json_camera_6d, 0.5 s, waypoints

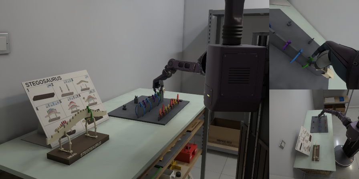R 148 12 1641, 0 98 22, -90 -10 43, 8, tips 13 25 105, 13 54 106, 5 37 63, -8 34 56, -18 32 50. Base. Camera 474, 0 -98 -22
{"arm": {"position": [0.148, 0.012, 1.641], "rotation": [-0.442, 0.194, -0.876, -0.897, -0.098, 0.431], "gripper": 0.008, "thumb": [0.013, 0.025, 0.105], "index": [0.013, 0.054, 0.106], "middle": [0.005, 0.037, 0.063], "ring": [-0.008, 0.034, 0.056], "little": [-0.018, 0.032, 0.050]}, "base": [0.000, 0.000, 0.000]}

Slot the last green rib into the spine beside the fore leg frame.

{"arm": {"position": [0.148, 0.013, 1.640], "rotation": [-0.442, 0.201, -0.874, -0.897, -0.104, 0.430], "gripper": 0.000, "thumb": [0.013, 0.032, 0.104], "index": [0.014, 0.045, 0.105], "middle": [0.005, 0.037, 0.062], "ring": [-0.008, 0.033, 0.054], "little": [-0.018, 0.032, 0.050]}, "base": [0.000, 0.000, 0.000]}
